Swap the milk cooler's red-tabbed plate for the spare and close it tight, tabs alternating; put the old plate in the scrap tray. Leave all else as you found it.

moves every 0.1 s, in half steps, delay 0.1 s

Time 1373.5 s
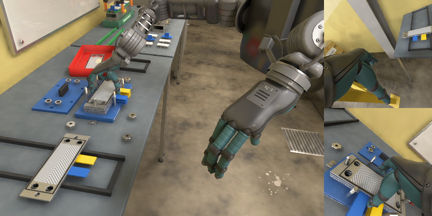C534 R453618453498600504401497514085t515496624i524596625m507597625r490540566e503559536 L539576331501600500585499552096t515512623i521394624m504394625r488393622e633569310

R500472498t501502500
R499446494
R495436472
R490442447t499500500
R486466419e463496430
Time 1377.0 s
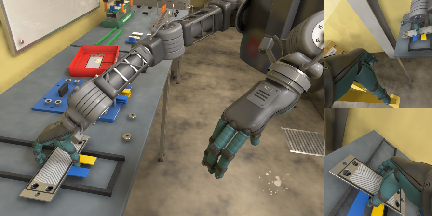C534 R440625367499600501401499514084t515498624i524596625m507597625r490540566e510565442 L539576331501600500585499553096t515512623i521394624m504394625r488393622e633569310

R500500496
hold
hold
hold
Rt501506500i500495500m500495500
hold
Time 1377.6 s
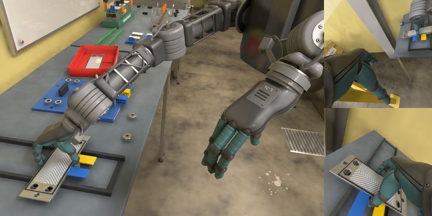C534 R440625366499600501401499514083t514498624i524596625m507597625r490540566e511565441 L539576331501600500585499552096t515512623i521394624m504394625r488393622e633569310

Ri500495500m500495500
Rt500505500i500499500m500495500
Rt500501500m500495500
Rt500502500i500498500m500499500
Rt500511501i499494501m500496500r500500499
Rt501521500i499490501m499492500r500500497
Rt501526499i499488501m499489499
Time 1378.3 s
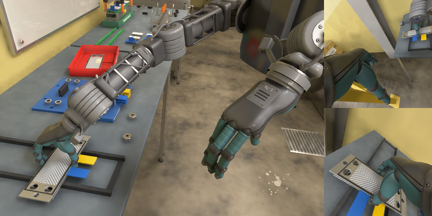C534 R440625366499600501401499514072t515504624i524591625m507591625r490540565e511565441 L539576331501600500585499553096t515512623i521394624m504394625r488393622e633569310

Rt501525498i499487500m500488499r500500497
Rt501524498r500500497
hold
Rr500500497
hold
Rr500501497
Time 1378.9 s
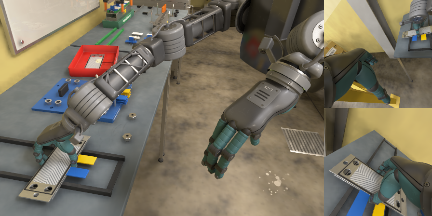C534 R439625366499600501401499514070t515505625i524591626m507591626r490541560e511565441 L539576331501600500585499553096t515512623i521394624m504394625r488393622e633569310

R500500500
R500498500
R500492500r500501498
R500488500
R500482498
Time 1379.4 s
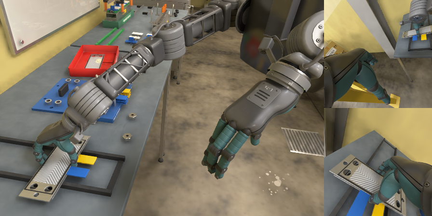C534 R440624366499600501401499514070t515505625i524591626m507591626r490542556e511564441 L539576331501600500585499553096t515512623i521394624m504394625r488393622e633569310

R500478498
R500478500
hold
hold
hold
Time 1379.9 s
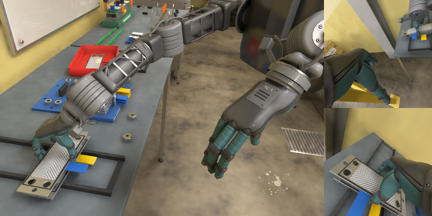C534 R439620366499600501401499514070t515505625i524591626m507591626r490542556e510563442 L539576331501600500585499552096t515512623i521394624m504394625r488393622e633569310

hold
R500470498
R500442502
R502422518e463466541
R505428538e450466566
R510452567e441486598
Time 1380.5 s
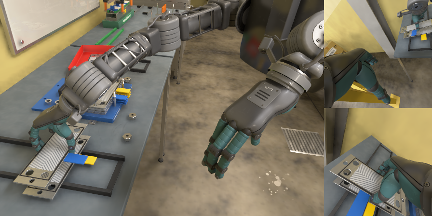C534 R440610367499600501401498514070t515505625i524591626m507591626r490542556e506559446 L539576331501600500585499553096t515512623i521394624m504394625r488393622e633569310

R515484593e442506622
R519498607e451510627
R519502607e464506619
R519502605e475504614
R519504605e485506613
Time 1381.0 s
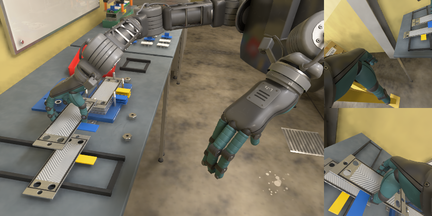C534 R443603390498600500401497514070t515505625i524591626m507591626r490542556e492558476 L539576331501600500585499552096t515512623i521394624m504394625r488393622e634569310

R519502605e493502608
R517500605e501500609
R516500603e509500606
R516500603e514496603
R518500603500500500500e520490600
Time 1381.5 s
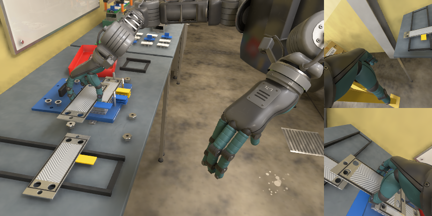C534 R448604418498600500401498514070t515505625i524591626m507591626r490542556e491558505 L539576331501600500585499552096t515512623i521394624m504394625r488393622e634569310

R518500603
R516498603
R516502599
R514510585
R512518565
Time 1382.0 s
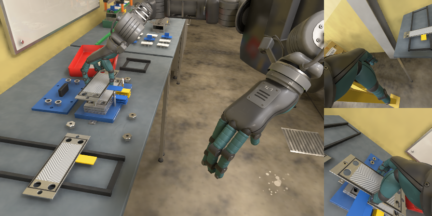C534 R452604445497600500401497514070t515505625i524591626m507591626r490542556e499556531 L539576331500600500585500552096t515512623i521394624m504394625r488393622e633569310

R506522537
R502522514
R500514502
hold
hold
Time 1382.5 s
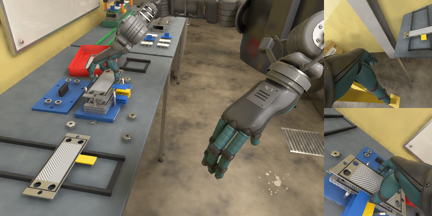C534 R454609454497600500401497514070t515505625i524591626m507591626r490542556e504557540 L539576331501600500585499553096t515512623i521394624m504394625r488393622e633569310

R498500500
R498502498
R500506498
R500510500498500500500
R500510502
